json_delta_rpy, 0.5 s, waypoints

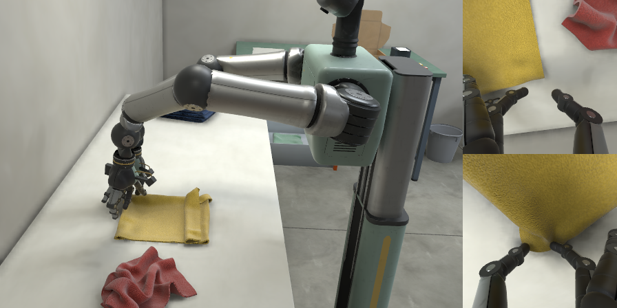R 664 -172 819, 5 -2 -100, 55 83 1, 32, tips 0 -26 145, 23 103 129, 0 24 146, -23 103 129. L 646 64 903, 11 -2 -99, 29 96 1, 38, tips 0 29 145, 23 -101 131, 0 -27 147, -23 -103 129. Base. Camera 345 1246 1625, -1 -91 -41, -100 -1 5

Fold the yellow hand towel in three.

{"right": {"position": {"x": 1.1, "y": 2.2, "z": -3.3}, "rotation": {"roll": -0.1, "pitch": 0.2, "yaw": 0.0}, "grip": 0.13, "thumb": {"thumb_x": 0.0, "thumb_y": 8.6, "thumb_z": -0.1}, "index": {"index_x": 0.0, "index_y": -0.2, "index_z": -0.8}, "middle": {"middle_x": 0.0, "middle_y": -7.4, "middle_z": 0.0}, "ring": {"ring_x": 0.0, "ring_y": -0.1, "ring_z": 0.1}}, "left": {"position": {"x": -6.3, "y": 14.4, "z": 16.5}, "rotation": {"roll": -0.9, "pitch": -1.4, "yaw": -14.9}, "thumb": {"thumb_x": 0.0, "thumb_y": 0.3, "thumb_z": 0.4}, "index": {"index_x": 0.0, "index_y": -2.5, "index_z": -2.5}, "middle": {"middle_x": 0.0, "middle_y": 0.1, "middle_z": 0.1}, "ring": {"ring_x": 0.0, "ring_y": 0.0, "ring_z": 0.2}}, "base": {"forward": 0.1, "left": 0.2, "turn_left": 0.0}}
